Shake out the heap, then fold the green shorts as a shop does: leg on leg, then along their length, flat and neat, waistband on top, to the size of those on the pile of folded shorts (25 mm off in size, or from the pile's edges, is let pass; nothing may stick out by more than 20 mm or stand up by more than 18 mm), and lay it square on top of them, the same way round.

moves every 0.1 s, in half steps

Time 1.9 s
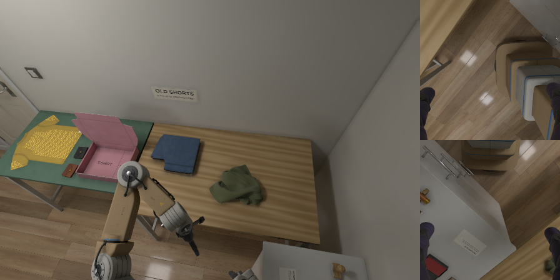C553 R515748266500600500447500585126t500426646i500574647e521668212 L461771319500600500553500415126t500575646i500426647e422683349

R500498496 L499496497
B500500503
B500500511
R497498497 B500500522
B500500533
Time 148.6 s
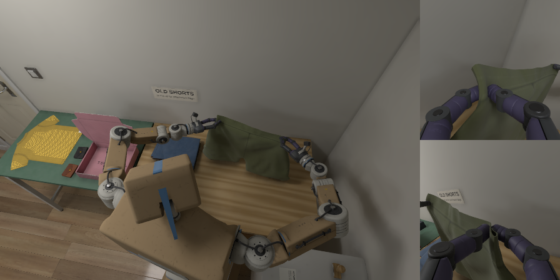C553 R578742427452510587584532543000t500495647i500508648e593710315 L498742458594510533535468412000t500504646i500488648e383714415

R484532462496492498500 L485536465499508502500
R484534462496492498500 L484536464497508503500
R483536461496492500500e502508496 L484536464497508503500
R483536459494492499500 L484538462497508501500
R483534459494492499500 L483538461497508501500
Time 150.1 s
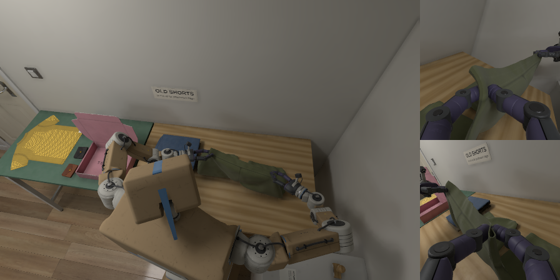C553 R566773396435521573575536556000t500495647i500508648e596717304 L486774428598517513519463409000t500504646i500488648e379722413

L497498497
hold
hold
hold
hold
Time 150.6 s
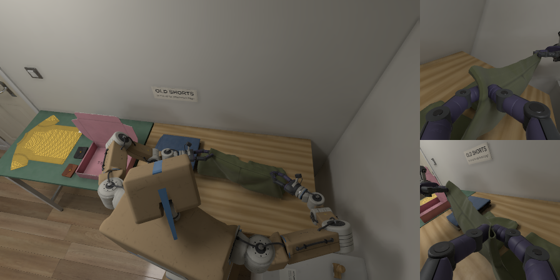C553 R566773396435521573575537556000t500495647i500508648e596717304 L487774428598517513519463409000t500504646i500488648e379722413

R501496498
hold
hold
hold
hold
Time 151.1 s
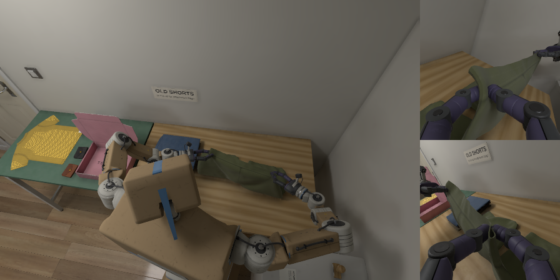C553 R567773396435521573575537556000t500495647i500508648e596717304 L487774428598517513519463409000t500504646i500488648e379722413

hold
hold
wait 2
R490504478490500507500 L490506478494502499500
R482512457480498511500e506494472 L483514459487502500500
R479514449476496513500e507496466 L480518451482500501500
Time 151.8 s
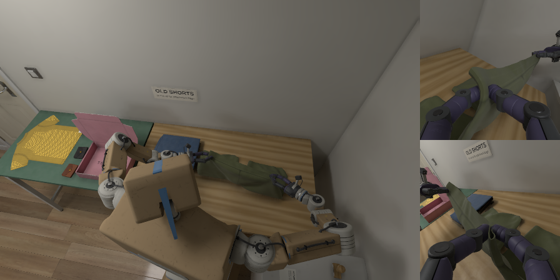C553 R565774391434523572573544553000t500495647i500508648e597716301 L485776424598518511518458411000t500504646i500488648e378723412

R478514448478496514500e505500469 L480518453482500501500e481520489
R479518451476498513500e504498473 L481520454482502501500
R479520451476496513500e503500475 L481520454482502501500
R480522451477496512500e502504477 L481522454481502502500e485520489
R480524451475498511500e500504476 L480526453481502502500e481524485
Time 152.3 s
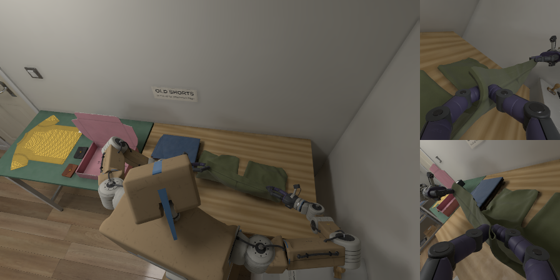C553 R559781378429529564565563543000t500494647i500508648e597716292 L481782412597521507518444419000t500504646i500489647e373728410

R480526451475498511500 L480528453480502504500e484520486
R481528450474498508500 L480530453480504506500
R481534450475498506500e500504487 L481534454481504509500
R481536454476498504500e499506488 L481536454481504509500e488520488
R482540452476500504500e499508493 L481538454481504509500
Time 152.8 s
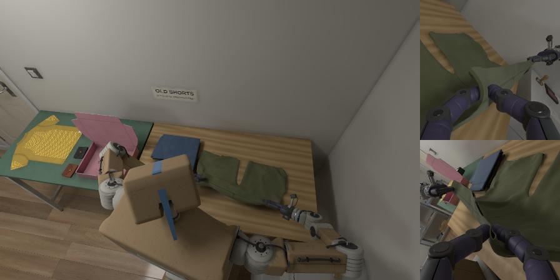C553 R555790365426537556559576528000t500494647i500508648e597717287 L476791399596528500520431430000t500504646i500489647e369733406

R480542451477500503500e498512495 L480540453480504511500
R480544453478498501500e498510499 L481544454480504511500
R481548454478498501500e498512504 L483550455482504511500
R481552454478498501500 L482552457482502511500
R482552457480498500500 L482552459483502512500
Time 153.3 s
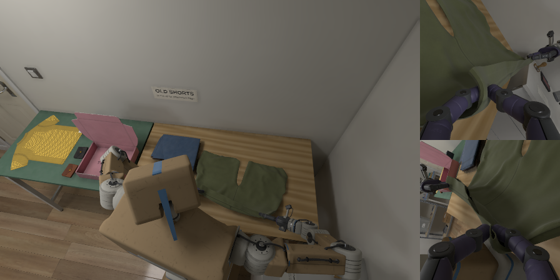C553 R550804352425546547557581512000t500494647i500508648e597720286 L471805387593537492526422443000t500504646i500489647e369738404

R484554458483500499500 L483554459485500513500
R485552460486500498500 L484552462486500511500
R486550463487498499500 L485550467489500510500
R486546467487498499500 L487546470491500511500
R487540474490500498500 L489538475491500509500
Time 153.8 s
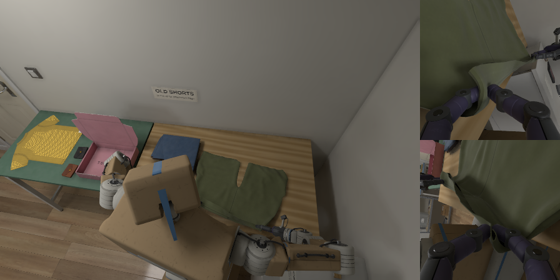C553 R546818342424552539557582502000t500494647i500508648e595727290 L468819378588545487534419453000t500504646i500489647e372745401

R491532481493500497500 L491532481495500506500
R494526484494500499500 L491526485495500506500
R494520489494500499500 L494520489495500506500
R497516492495500498500 L495518491498500505500
R498514495495502498500 L496516494498500505500
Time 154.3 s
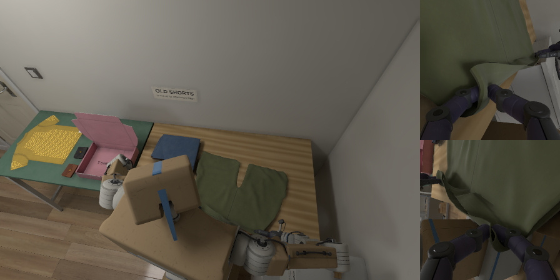C553 R545826339425555536558581497000t500494647i500508648e594731292 L466827374586549484539419456000t500504646i500489647e374749399

R497508497
R498500499498500499500 L498500499
hold
hold
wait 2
R497496497t500532478i500454464 L497496497t500470479i500545468
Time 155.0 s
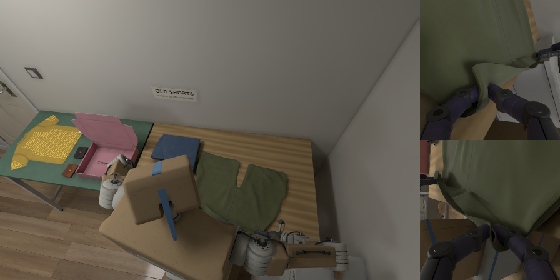C553 R545827339425556536558581495000t500495647i500508648e594731292 L466828374585550484540419457000t500504646i500489647e375749399

R498496495t500522486i500465477 L498494495t500479487i500535479
R498496495t500504495i500489492 L498494495t500498496i500514493
R497494497t500497499i500500498 L497494497t500507500i500501499
R499494497t500483499i500515498 L495494496t500520500i500487499
R500494496t500480500i500518499 L494494495t500521500i500484499
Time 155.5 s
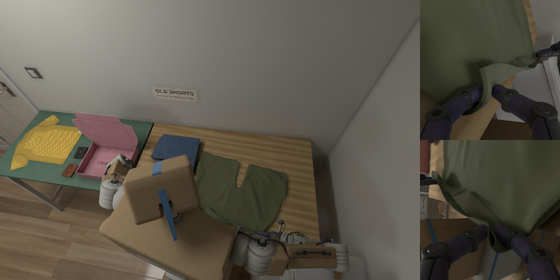C553 R545827338425556536559581495006t500488646i500511647e594731292 L466827373585550484540419457008t500512646i500488647e374749399

R500494496t500483500i500519499 L494494495t500515500
R501494498t500495500i500507500 L495494496t500503500i500495500
R501494498t500502500i500500501 L495496496t500498500i500500501
R502494496t500499500i500502500 L492494494t500502500i500496501
R506486492i500502500 L481488489i500496500
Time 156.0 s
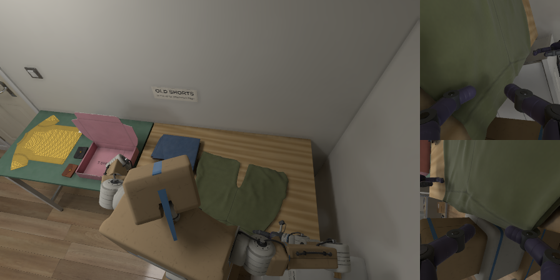C553 R545826337425556536559581495034t500475646i500525647e594730291 L464826372585550484540419457033t500525646i500475647e373748399

R512478488501500503500 L469484486500498500500e464492488
R517474488 L463480485499498502500e453490483
R517474486499500502500 L463478490499498502500
R518470490500500500500 L467476496499496502500
R518466495502500496500t500495500i500505500 L469474501500494504500t500505500i500495500
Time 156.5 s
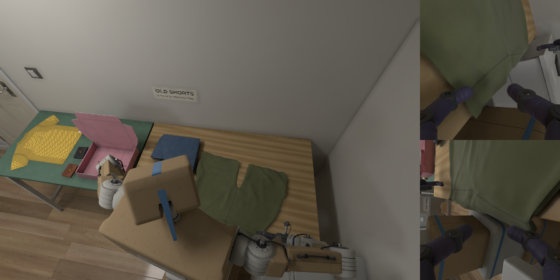C553 R550820334425555536558582495039t500472646i500528646e596725286 L456821369584552486543420459040t500528646i500472646e362744396

R518462499502498492500e504470467 L473470507501492507500
R519456502503498488500 L474466514503490508500e459472488
R520452505505498485500 L478462523504488511500e459468488
R517448510505496480500 L481458531505486513500
R515446516506496477500 L485458542505484513500
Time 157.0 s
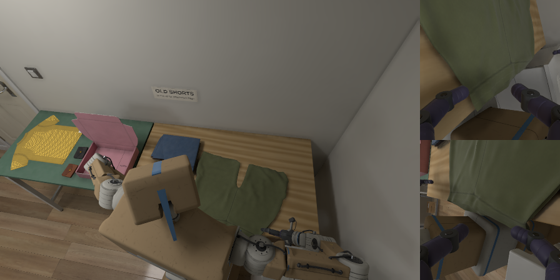C553 R556809336432563537568574498049t500467646i500532646e597715276 L450813375580560496554425461050t500533646i500467646e353736394

R515444520507496475500 L488456550506482516500
R512442523505498474500 L493454554508482517500
R509442528505498476500t500497500i500503500 L497452560510482516500t500503500i500497500
R508444535505498476500 L500452568510484516500
R505448537504498477500 L502456572511484514500
